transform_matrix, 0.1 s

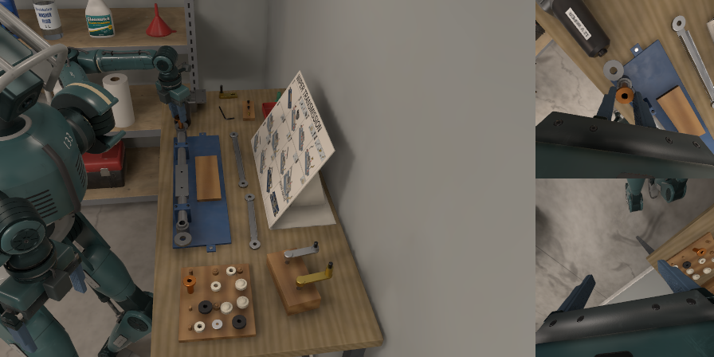R 339 -261 257, -1 0 -100, 0 100 0, 110. L 103 539 113, 5 12 -99, 94 -35 0, 30. Base. Camera 795 -545 928, -25 72 -65, 93 36 4
right matrix: -1.000 0.001 -0.005 0.339 0.001 1.000 -0.005 -0.261 0.005 -0.005 -1.000 0.257; gripper: 0.110
left matrix: 0.344 0.938 0.046 0.103 0.930 -0.347 0.120 0.539 0.129 0.002 -0.992 0.113; gripper: 0.030
base: 0.000 0.000 0.000

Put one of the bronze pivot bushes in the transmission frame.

left matrix: 0.344 0.938 0.046 0.102 0.930 -0.347 0.120 0.535 0.128 0.002 -0.992 0.112; gripper: 0.000
